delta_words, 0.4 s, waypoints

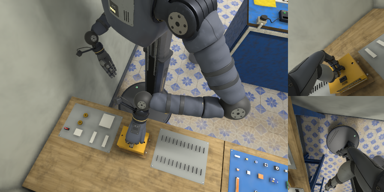R -200 776 526, 61 37 -70, -21 93 31, 96, tips 15 -12 123, 21 106 124, 4 106 125, -13 107 122, -28 104 102. L -57 718 135, -2 100 -3, 31 3 95, 7, tips 15 -37 124, 24 -58 126, 6 -58 125, -10 -42 56, -22 -42 51. Base. Camera 847, -1 90 44, 100 1 0

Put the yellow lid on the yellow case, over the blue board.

R right 0 tipaway 0 L down 13 tipaway 0 close 7t502479492i498510496m500511495r500500500l500500500 B500500501
